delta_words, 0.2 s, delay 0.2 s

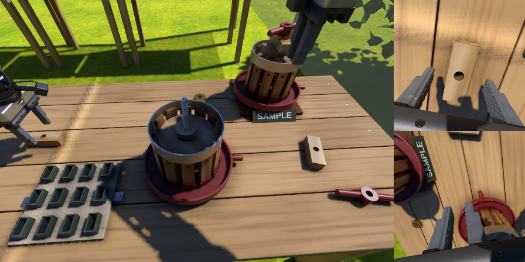R 194 177 352, 1 100 -1, 6 -1 -100, 18. L -464 413 359, 0 100 0, 2 0 -100, 70. Base. Head -3 49. Camera 465, 0 76 65, 100 0 0

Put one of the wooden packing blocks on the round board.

R right 0 L left 2 down 33 away 1 tipaway 0 B500500500 E499500
